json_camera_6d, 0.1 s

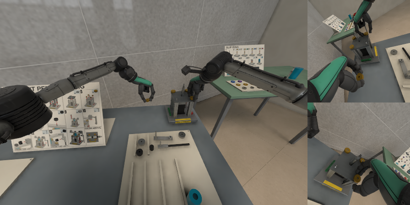R 204 -29 539, 3 82 57, -2 -57 82, 33, tips 14 22 125, 24 71 125, 6 71 125, -10 40 66, -21 39 59. L -32 -18 565, 11 89 45, -88 29 -36, 17, tips 14 -29 125, 23 -59 125, 6 -62 125, -10 -43 56, -22 -42 51. Base. Head 6 21. Camera 1208, -3 -82 -57
{"right": {"position": [0.204, -0.029, 0.539], "rotation": [-0.999, 0.033, -0.003, -0.022, -0.566, 0.824], "gripper": 0.033, "thumb": [0.014, 0.022, 0.125], "index": [0.024, 0.071, 0.125], "middle": [0.006, 0.071, 0.125], "ring": [-0.010, 0.040, 0.066], "little": [-0.021, 0.039, 0.059]}, "left": {"position": [-0.032, -0.018, 0.565], "rotation": [0.453, 0.354, -0.818, -0.885, 0.293, -0.363], "gripper": 0.017, "thumb": [0.014, -0.029, 0.125], "index": [0.023, -0.059, 0.125], "middle": [0.006, -0.062, 0.125], "ring": [-0.010, -0.043, 0.056], "little": [-0.022, -0.042, 0.051]}, "base": [0.000, 0.000, 0.000], "head": [0.107, 0.362]}

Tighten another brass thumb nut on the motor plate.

{"right": {"position": [0.204, -0.031, 0.538], "rotation": [-0.984, 0.122, -0.132, -0.178, -0.553, 0.814], "gripper": 0.033, "thumb": [0.015, 0.023, 0.125], "index": [0.024, 0.070, 0.125], "middle": [0.006, 0.071, 0.125], "ring": [-0.010, 0.040, 0.066], "little": [-0.021, 0.039, 0.059]}, "left": {"position": [-0.033, -0.018, 0.565], "rotation": [0.453, 0.354, -0.818, -0.885, 0.293, -0.363], "gripper": 0.002, "thumb": [0.015, -0.041, 0.122], "index": [0.023, -0.056, 0.124], "middle": [0.006, -0.054, 0.122], "ring": [-0.010, -0.044, 0.055], "little": [-0.021, -0.041, 0.051]}, "base": [0.000, 0.000, 0.000], "head": [0.107, 0.362]}
